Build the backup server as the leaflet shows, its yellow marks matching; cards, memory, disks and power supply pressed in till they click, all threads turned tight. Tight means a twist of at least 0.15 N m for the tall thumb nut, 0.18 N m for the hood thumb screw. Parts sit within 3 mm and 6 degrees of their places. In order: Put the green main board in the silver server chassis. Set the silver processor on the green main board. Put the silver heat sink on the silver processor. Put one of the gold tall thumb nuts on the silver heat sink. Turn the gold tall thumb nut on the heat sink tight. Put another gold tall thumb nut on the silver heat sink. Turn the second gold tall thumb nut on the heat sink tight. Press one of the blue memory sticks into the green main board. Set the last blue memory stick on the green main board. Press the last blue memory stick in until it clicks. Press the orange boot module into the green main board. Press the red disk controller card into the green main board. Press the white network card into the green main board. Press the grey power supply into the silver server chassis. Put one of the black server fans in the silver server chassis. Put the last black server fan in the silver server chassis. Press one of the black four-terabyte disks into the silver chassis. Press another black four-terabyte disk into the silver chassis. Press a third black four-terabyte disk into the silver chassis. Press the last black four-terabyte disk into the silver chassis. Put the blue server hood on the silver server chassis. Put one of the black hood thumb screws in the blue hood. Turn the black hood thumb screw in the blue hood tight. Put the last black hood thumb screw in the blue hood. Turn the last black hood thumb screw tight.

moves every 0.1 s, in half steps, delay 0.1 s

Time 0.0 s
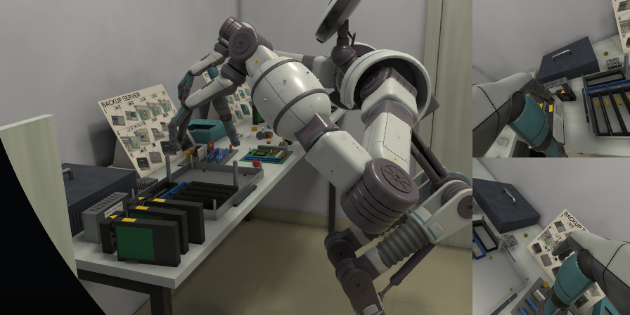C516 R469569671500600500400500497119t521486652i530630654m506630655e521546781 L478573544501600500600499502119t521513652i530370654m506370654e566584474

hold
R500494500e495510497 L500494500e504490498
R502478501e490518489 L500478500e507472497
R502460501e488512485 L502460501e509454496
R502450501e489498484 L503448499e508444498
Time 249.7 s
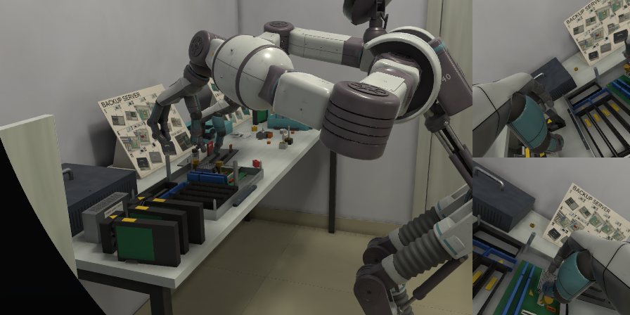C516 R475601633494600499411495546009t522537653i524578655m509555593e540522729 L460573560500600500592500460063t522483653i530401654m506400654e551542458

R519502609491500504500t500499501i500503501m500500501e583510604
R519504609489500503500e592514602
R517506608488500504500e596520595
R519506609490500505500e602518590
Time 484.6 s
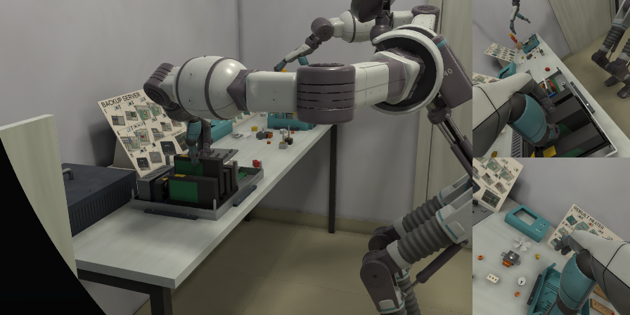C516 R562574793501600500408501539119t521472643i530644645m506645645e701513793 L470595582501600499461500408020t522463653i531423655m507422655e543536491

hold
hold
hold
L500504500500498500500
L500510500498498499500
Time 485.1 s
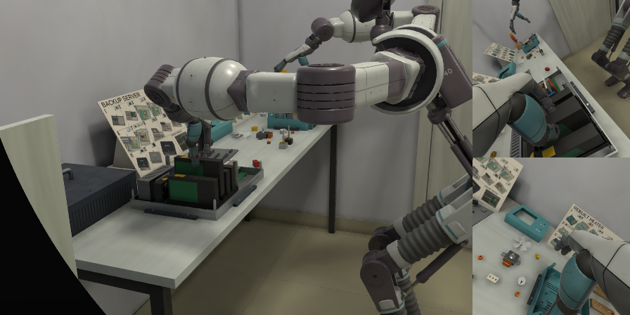C516 R562574793501600500408501539119t521472643i530644645m506645645e701513793 L470595582501600500461500408020t522463653i531423655m507422655e543536491

L500512500498498499500
L500510500
L500510500t504475492
L503510499
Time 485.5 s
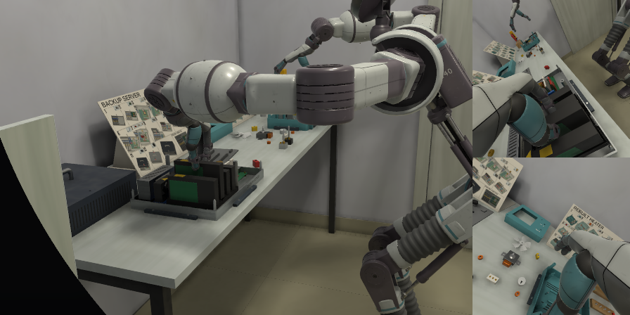C516 R562574793501600500408501539119t521472643i530644645m506645645e701513793 L470598582501600499462499408020t522463653i531423655m507422655e542536491

L503510499
L501508498
L500504500
hold
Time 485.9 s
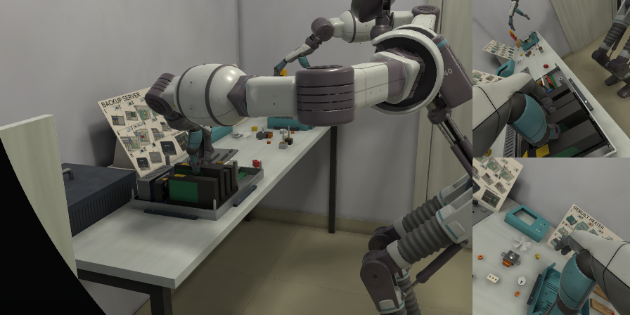C516 R562574793501600500408501539119t521472643i530644645m506645645e701513793 L470601582501600499462499408020t522464653i531423655m507422654e542537491

hold
hold
L500500500t502487496i499509497m500504498
Lt500499500i500501500m500501500
Lt500501500i500499500m500499500
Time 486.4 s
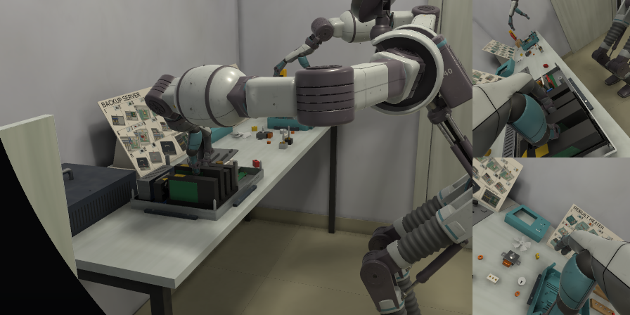C516 R562574793501600500408501539119t521472643i530644645m506645645e701513793 L470601582501600499462500408021t522464653i530423655m507422655e542537491

Lt500501500
Lt500501500i500500499m500499500
L501500498t500503500i500496500m500497500
Lt499506500i500493500m500494500
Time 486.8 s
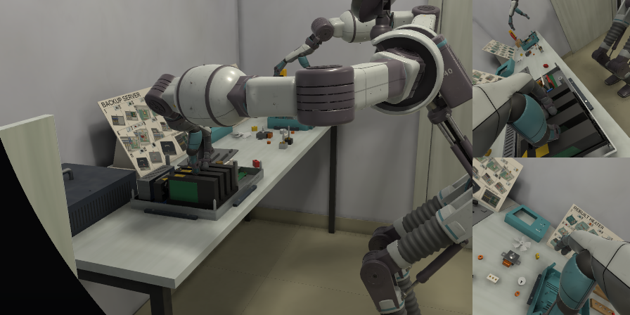C516 R562574793501600500408501539119t521472643i530644645m506645645e701513793 L470601582501600499462499408023t522464653i531422654m507421655e542537491

hold
Lt499507501i499497500m499497500
Lt499507501
Lt499507501i499497501
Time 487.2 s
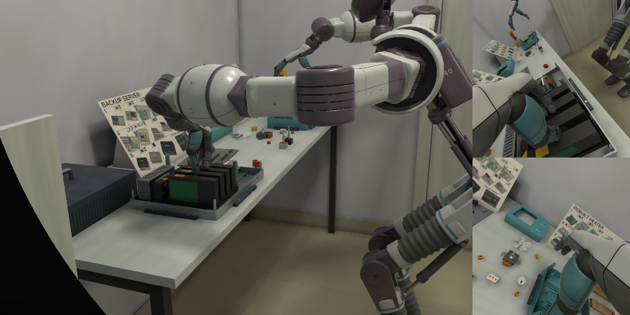C516 R562574793501600500408501539119t521472643i530644645m506645645e701513793 L470601582501600499462499408030t522466653i530417654m506415655e542537491

Lt499508501
L498496499
L500484500i500497500
L500476500t500498500i500498500
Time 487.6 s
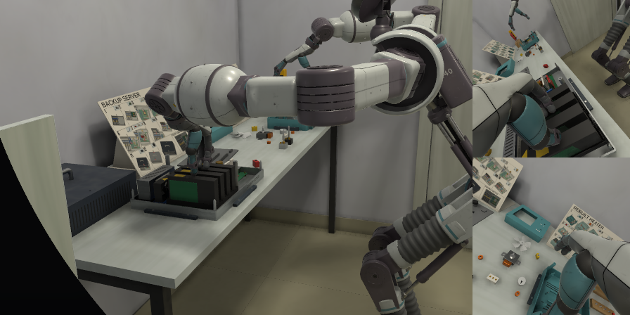C516 R562574793501600500408501539119t521472643i530644645m506645645e701513793 L470600582501600499462499408038t521473653i529415655m506415655e542537491

L500472500t500496500i500501500
L500478500t501495500
hold
L500498500
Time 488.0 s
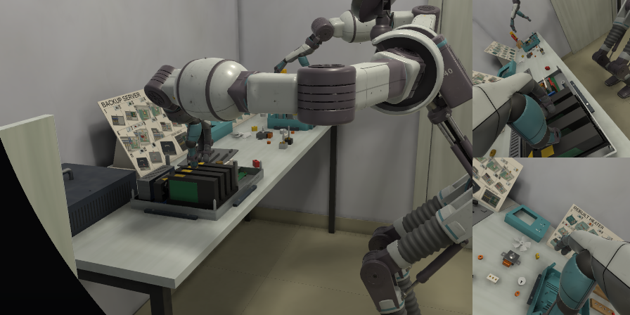C516 R562574793501600500408501539119t521472643i530644645m506645645e701513793 L470595582501600499462499408034t521470654i529415655m506415655e543537491

hold
hold
L502504501t500496500i500505500m500504500
L502508501t500495500i500507500m500505500
L500510500t500495500i500507500m500505500
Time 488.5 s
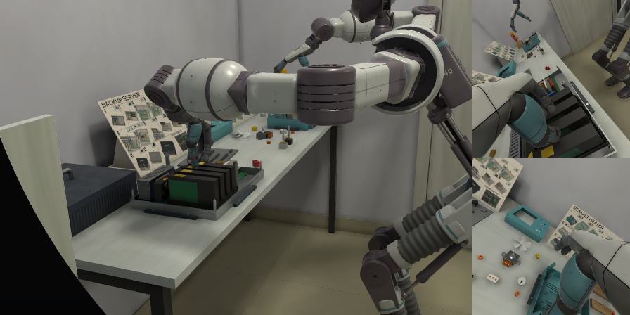C516 R562574793501600500408501539119t521472643i530644645m506645645e701513793 L470596582501600499462499408029t522467654i529418655m506417655e543537491

L500510500t500495500i500507500m500505500
L499510502502502501500t500495500i500507500m500505500
L500508500t500495500i500507500m500505500
L500508500t500495500i500507500m500506500
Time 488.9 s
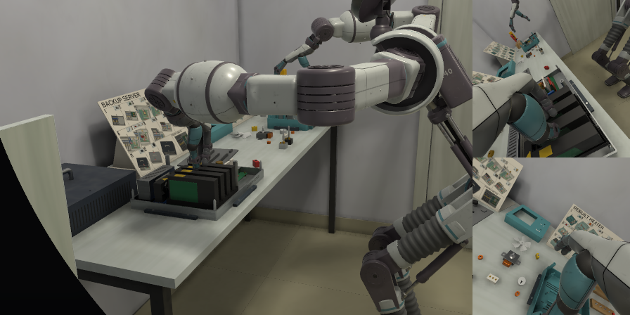C516 R562574793501600500408501539119t521472643i530644645m506645645e701513793 L470598582501600499461500408015t522461654i529427655m506424655e543537491

L502510501t499495500i500507500m500506500
Lt499495500i500506499m500506500
Lt500495500m500506500
Lt500494500m500506500
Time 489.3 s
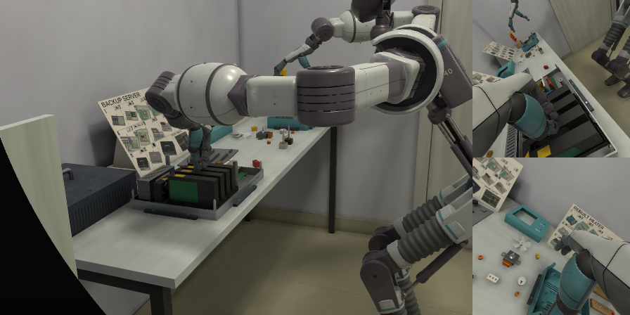C516 R562574793501600500408501539119t521472643i530644645m506645645e701513793 L470599582501600500461500408002t521455654i529435655m506431655e543537491

Lt500494500
Lt500496498i500503499m500502499
Lt501493498i500505499m500502499
Lt500497499i500503500
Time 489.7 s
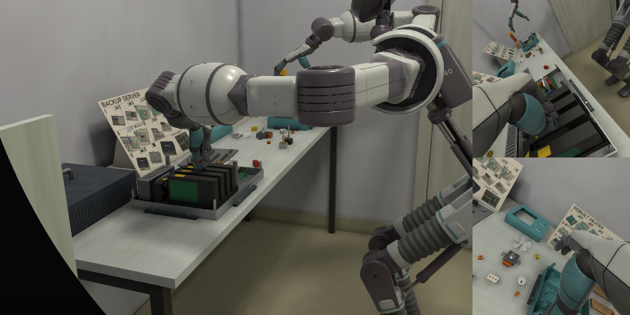C516 R562574793501600500408501539119t521472643i530644645m506645645e701513793 L470599582501600500461500408000t521450653i529435655m506436654e543537491

L500502500t501496499i500503499
L500508500t500497499i500502499
L500516500m500499500
L500518500i500502499
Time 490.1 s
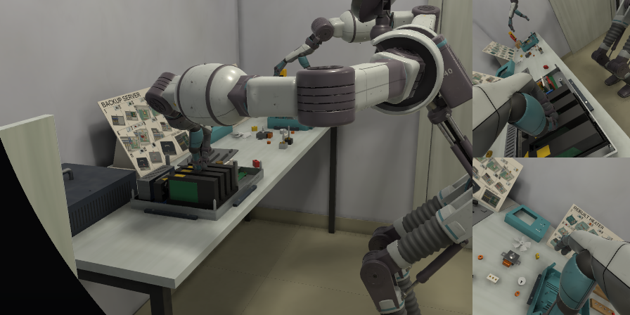C516 R562574793501600500408501539119t521472643i530644645m506645645e701513793 L470600582501600500461500408000t521450653i530435655m506437654e543537491

L498518499t501494498i500504498m500501499
L498522499t501489497i500508497m500503499
L498528499t502486495i499510496m501504498
L500532500
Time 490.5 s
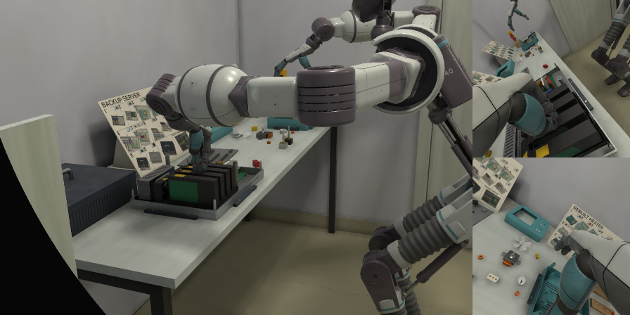C516 R562574793500600500408501539119t521472643i530644645m506645645e701513793 L470601582500600499461499408000t521449653i530436654m506438653e542538491

L500536500
hold
hold
L498528499
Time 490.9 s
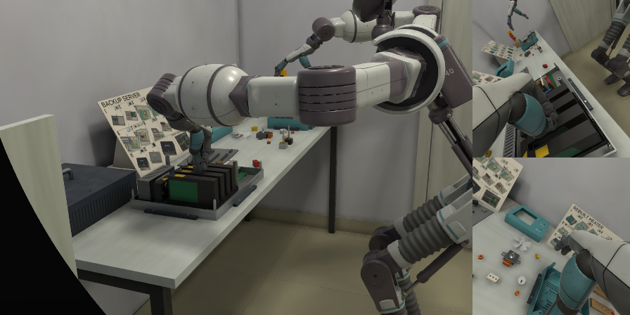C516 R563574793500600500408500539119t521472643i530644645m506645645e701513793 L471601582500600499461499408000t520450653i529436654m506439653e542538491

L498520499
L498510499
L498504499
L499502502
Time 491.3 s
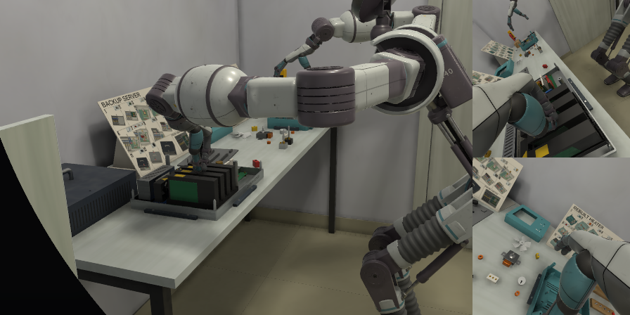C516 R562574793501600500408501539119t521472643i530644645m506645645e701513793 L471601582501600499461499408000t520449653i529436654m506439653e542538491

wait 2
L500502500
hold
Lt502496498i501501499m499494501
Lt501512500i501488500m499482502
Lt501522501i501476500m500477502
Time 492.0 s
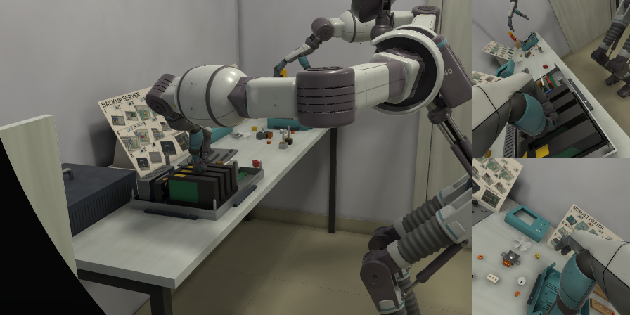C516 R562574793501600500408501539119t521472643i530644645m506645645e701513793 L470601582501600499461500408000t521449652i529436654m506437653e543538491

Lt500524502m500484501
Lt500516501i500483501m500487500
Li500492501
Lt500510500i499493501
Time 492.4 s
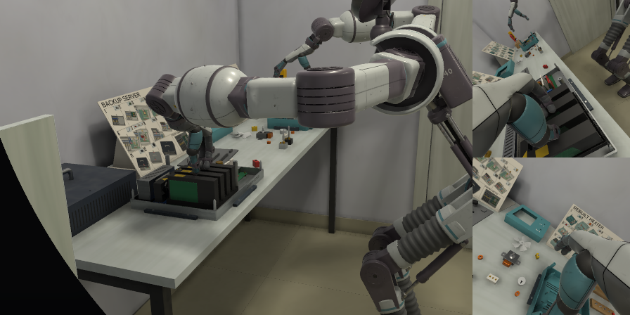C516 R562574793501600500408501539119t521472643i530644645m506645645e701513793 L471601582501600500461500408031t521466653i530415654m506415655e543538491

Lt500505500
Lt500502500
Li500497500
Re500502500 L500492500e500492500
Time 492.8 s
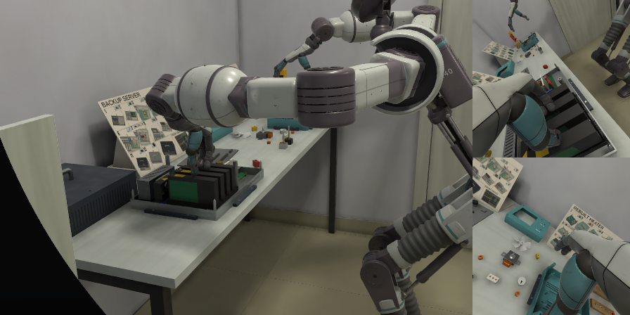C516 R562574793501600500408501539119t521472643i530644645m506645645e701513793 L471601582501600500461500408044t521474653i529411655m506410654e543538491

L500480500
L499466502t500499500i500501500
L500462500i500502500
L500464500i500503500
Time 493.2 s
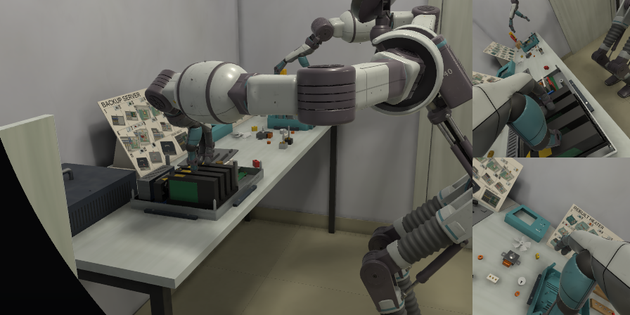C516 R562574793501600500408501539119t521472643i530644645m506645645e701513793 L470597582501600500461500408045t521474653i530408655m506410654e543537491

L500472500
L500484500
hold
hold
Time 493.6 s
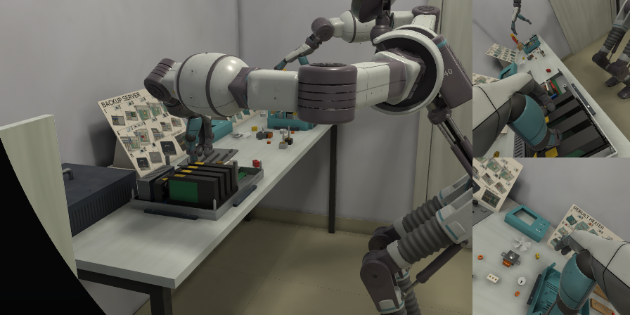C516 R562574793501600500408501539119t521472643i530644645m506645645e701513793 L470591582501600500461500408043t521474653i529411655m506410654e543536491

hold
L484500499500494500500
L465500499500486500500
L444500498500476500500
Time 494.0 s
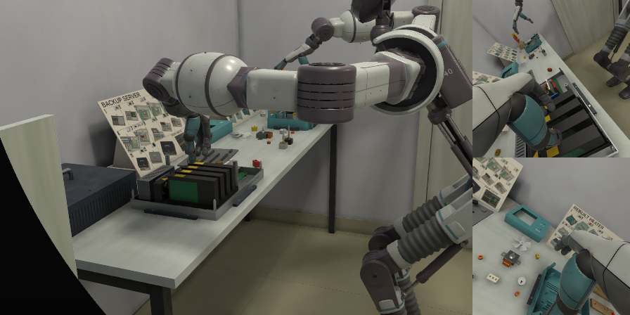C516 R562574793501600500408501539119t521472643i530644645m506645645e701513793 L468591582501600500464500407043t521474653i529411655m506410654e543536491

L429500496500468500500
L419498497500464500500e477488518
L415498496499462502500e477486518
L413498495501460503500e476484520
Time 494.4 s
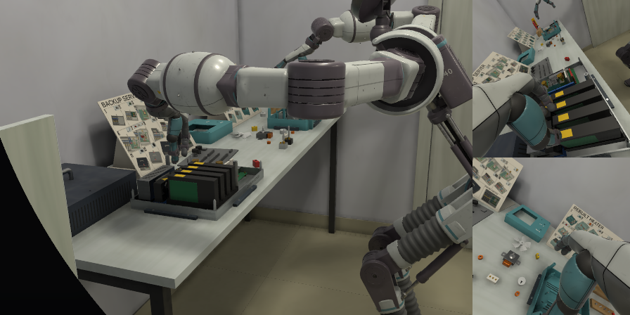C516 R562574793501600500408501539119t521472643i530644645m506645645e701513793 L454591581502600499485500401043t521474653i529411655m506410654e538534495

L412498497501460503500
L411498496501462503500
L412498497499462502500
L413498495499460502500
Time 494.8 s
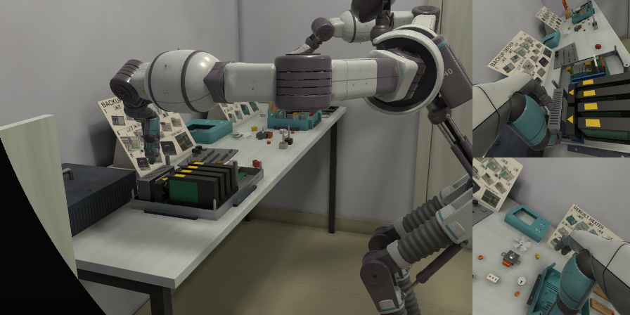C516 R562574793501600500408501539119t521472643i530644645m506645645e701513793 L435591581502600500513500401043t521474653i529411655m506410654e532531500

L413498495500460504500e471486527
L413498495500462504500e469484530
L412496497498462503500e466486535
L412498497499460502500e468488536
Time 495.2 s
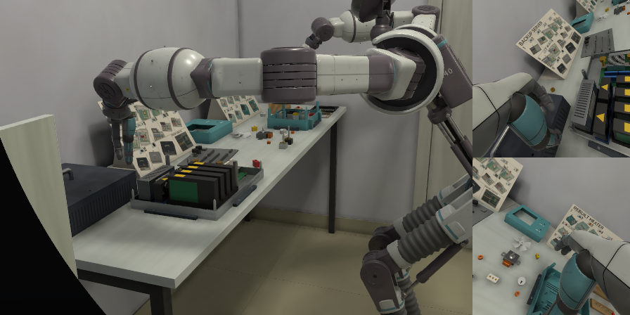C516 R562574793501600500408501539119t521472643i530644645m506645645e701513793 L417590580502600500540499408043t521474653i529411655m506410654e526529506

L411500496499460502500e467484541
L411498496501460503500
L412498497498462503500
L412496497498462503500
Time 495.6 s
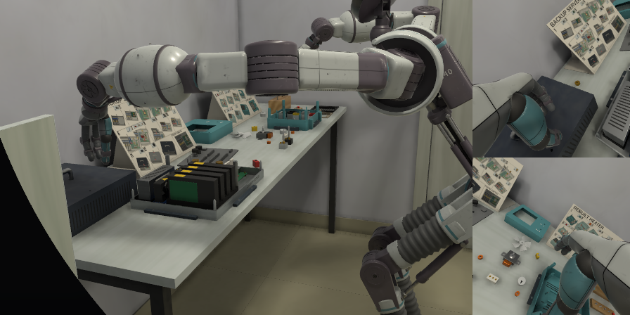C516 R562574793501600500408501539119t521472643i530644645m506645645e701514793 L399590580502600500564499423043t521474653i529411655m506410654e517526515

L412498497498460503500e462488557
L412498494498460503500e461488563
L415498496498462503500e458486571
L424500497498466503500
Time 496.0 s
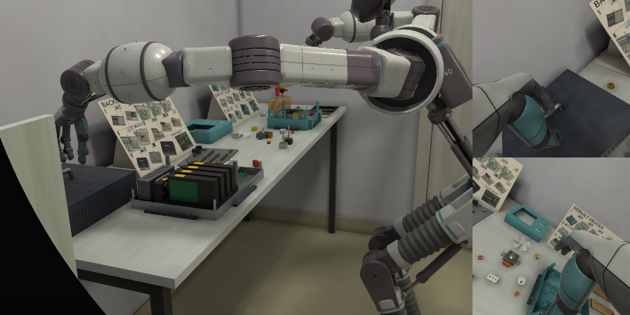C516 R562574793501600500408501539119t521472643i530644645m506645645e701513793 L381589579502600500583499444043t521474653i529411655m506410654e509524528

L433500498498470503500
L453508496498478503500
L472516499499488502500
L489514498
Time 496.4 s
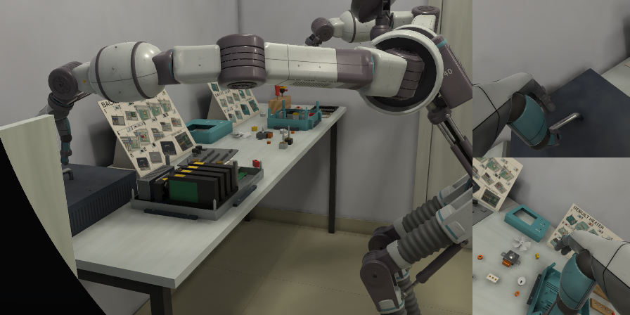C516 R562574793501600500408501539119t521472643i530644645m506645645e701513793 L369590579501600500592499460043t521474653i529411655m506410654e502525542

L496504500499498502500
hold
hold
L501516498
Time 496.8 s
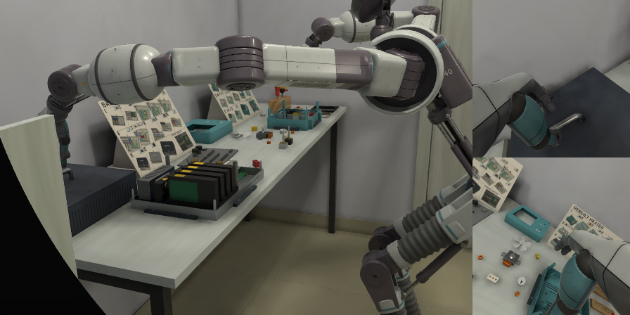C516 R562574793501600500408501539119t521472643i530644645m506645645e701513793 L368591579501600500592499461043t521474653i529411655m506410654e501526543

L499534497
L499546497499500502500
L498546499
L500540500e497514501
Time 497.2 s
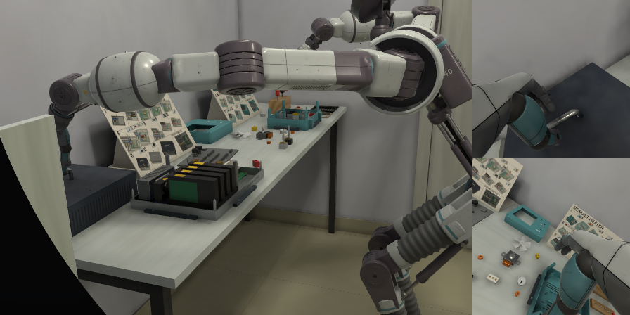C516 R562574793501600500408501539119t521472643i530644645m506645645e701513793 L368598578500600499592500461043t521474653i529411655m506410654e501528543

L500534500e501510503
L500516500
L500506500
hold
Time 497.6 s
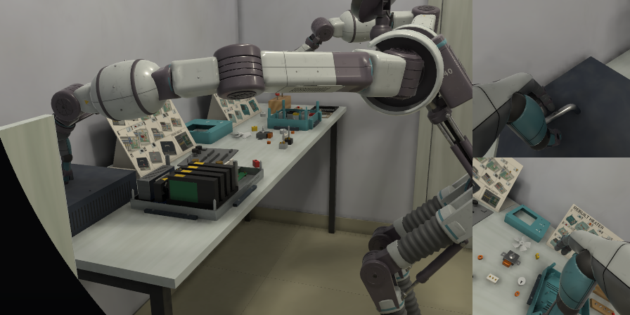C516 R562574793501600500408501539119t521472643i530644645m506645645e701513793 L368604578500600499592500461043t521474653i529411655m506410654e500531543

hold
Lt500498500i500502500m500502500
Lt500495500i500505500m500505500
Lm500505500
Lt500496500i500505500m500505500
Lt500496500i500505500m500505500
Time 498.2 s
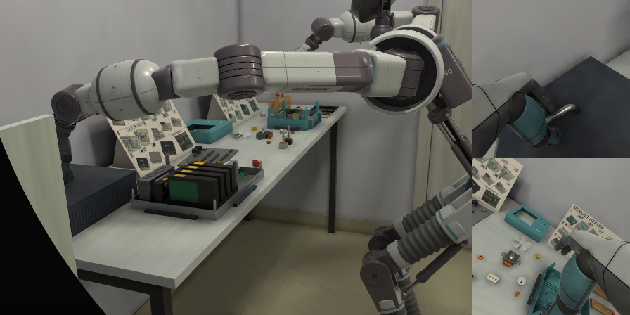C516 R562574793501600500408501539119t521472643i530644645m506645645e701513793 L368604578500600499592500461035t522470653i529415655m506414655e500531543

Lt500496500i500505500m500505500
Lt500496500i500505500m500505500
Lt500496500i500505500m500505500
Lt500496500i500505500m500505500
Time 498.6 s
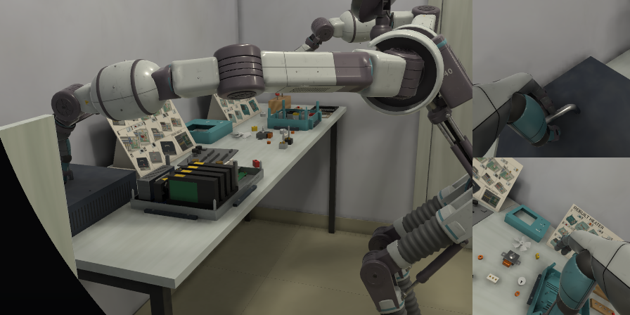C516 R562574793501600500408501539119t521472643i530644645m506645645e701513793 L368604578500600499592500461025t522465653i529421655m506420655e500531543

Lt500496500i500505500m500505500
Lt500495500i500505500m500505500
Lt499495500i500505500m500505500
Lt499495500i500506500m500505500
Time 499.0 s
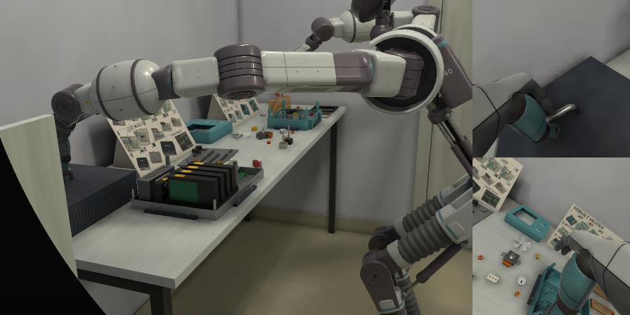C516 R562574793501600500408501539119t521472643i530644645m506645645e701513793 L368604578500600499592500461014t522461653i529427655m506426655e500531543

Lt500495500i500506500m500505500
Lt500495500i500506500m500505500
Lt501494498i500505498m500502499
Lt502482493i500513494m500505497
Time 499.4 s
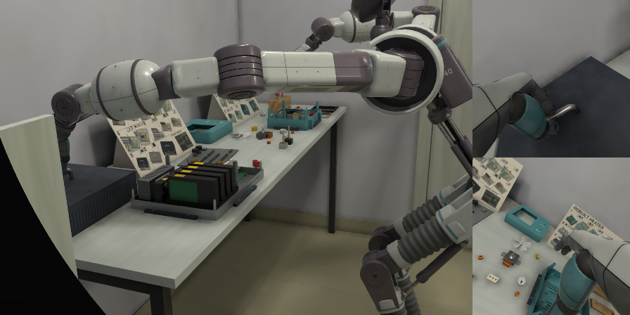C516 R562574793501600500408501539119t521472643i530644645m506645645e701513793 L368604578500600499592500461004t521456654i529432656m506432655e500531543

Lt504470487i499520490m501508495
Lt504467486i499521490m501509495
Li500521490
Lt504470487
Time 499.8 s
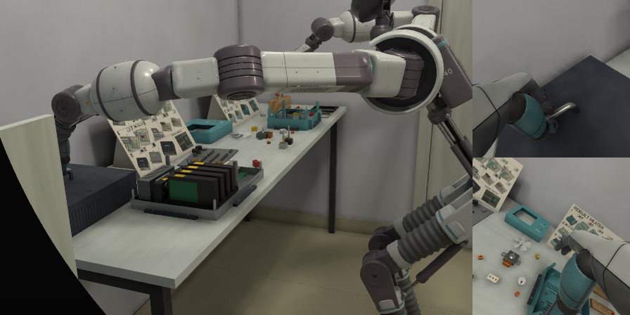C516 R562574793501600500408501539119t521472643i530644645m506645645e701513793 L368605578500600499592500461000t521452652i528435654m506435653e500531543

hold
hold
L504474498
L509454496
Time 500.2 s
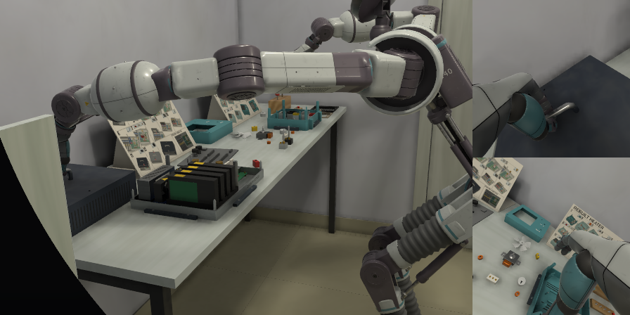C516 R562574793501600500408501539119t521472643i530644645m506645645e701513793 L368605578500600499592500461000t521451652i526435653m506436653e500531543

L511426497502500501500
L513404499e513454487
L514384500
L515384498
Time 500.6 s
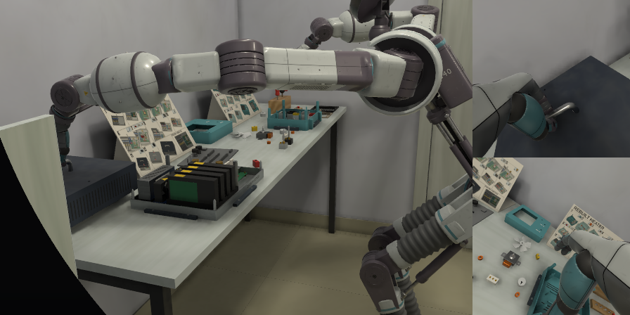C516 R561574793501600500408501539119t521472643i530644645m506645645e701513793 L369595577500600500592500461000t520451652i526434654m506436653e502526539

L515390498
L523404498
L543420503
L568440507e545484432
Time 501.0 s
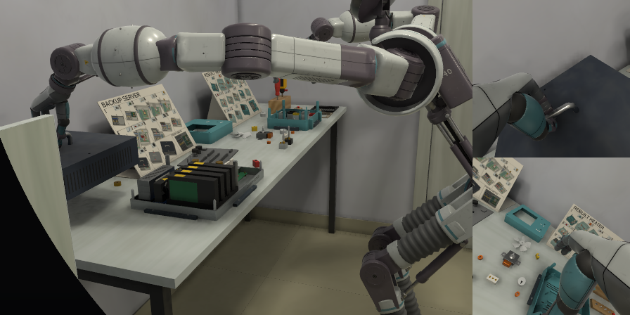C516 R562574793501600500408501539119t521472643i530644645m506645645e701513793 L372576577500600500592500461000t520451652i526434654m506435653e506517536

L588460510e552504417
L594474512e558516416
L598484514e552522424
L595486517e549526434
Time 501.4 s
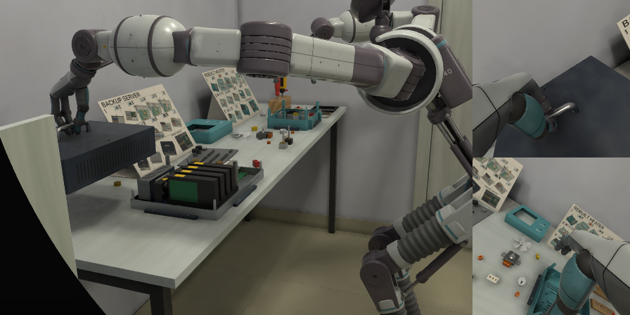C516 R562574793501600499408501539119t521472643i530644645m506645645e701513793 L388569578499600499592500461000t520451652i526434654m506435653e516517520

L596484520e546528442
L595484522e544522449
L596484524e543520454
L595486529e540524459
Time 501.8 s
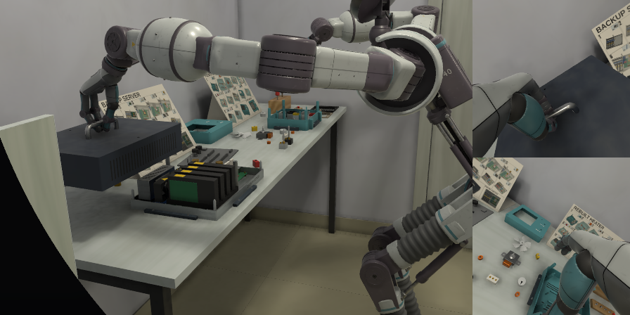C516 R562574793501600499408501539119t521472643i530644645m506645645e701513793 L407568581499600499592500461000t520451652i526434654m506435653e526523506

L592488534
L590490537
L588490544
L586490547
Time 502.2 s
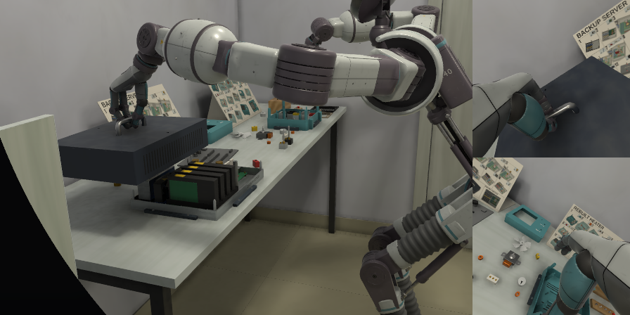C516 R562574793501600500408501539119t521472643i530644645m506645645e701513793 L426568588499600499592500461000t520451652i526434654m506435653e534528499

L585490549
L583492552
L582492554
L580492553
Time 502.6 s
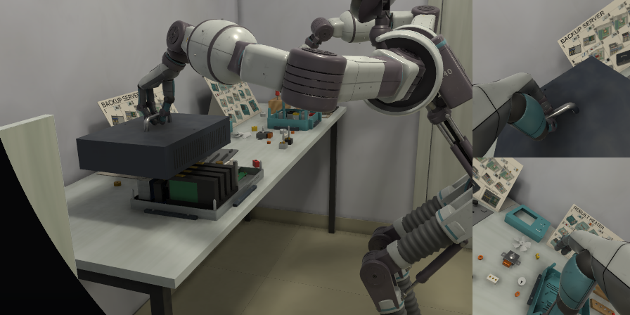C516 R562574793501600500408501539119t521472643i530644645m506645645e701513793 L444568597499600500592500461000t520451652i526434654m506435653e538529495

L580492553498500499500
L579492552
L570492546
L559496537
